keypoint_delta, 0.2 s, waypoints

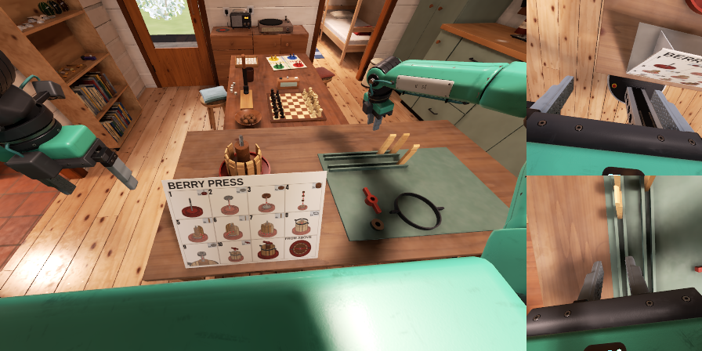R 445 431 601, 33 94 6, 16 1 -99, 32. L -320 281 196, 1 100 0, 100 0 9, 110. Base. Camera 617, 0 79 61, 100 0 0

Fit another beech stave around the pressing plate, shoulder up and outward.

R555508502504501495497500494 L501500500499500501499500501 B500500500
